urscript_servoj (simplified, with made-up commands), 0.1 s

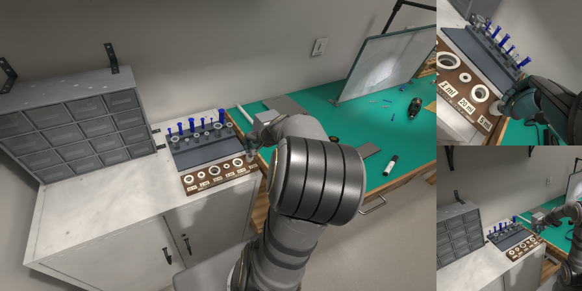R joints 36 1 -2 125 46 31 -73, 411 -178 65, 0 0 -100, 100 0 0, 7, tips 13 30 104, 20 49 105, 6 49 106. Torso joints 537. Base. Head -24 46. Camera 13 126 603, 63 -28 -72, -41 -91 0
servoj([0.6307, 0.0258, -0.0296, 2.1842, 0.7987, 0.5377, -1.2780])
rq_move(233)
set_thumb([0.013, 0.030, 0.104])
set_index([0.020, 0.049, 0.105])
set_middle([0.006, 0.049, 0.106])
set_torso([0.537])
set_base([0.000, 0.000, 0.0000])
set_head([-0.4202, 0.8030])

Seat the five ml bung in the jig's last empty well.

servoj([0.6315, 0.0322, -0.0292, 2.1919, 0.8159, 0.5282, -1.2983])
rq_move(231)
set_thumb([0.013, 0.029, 0.105])
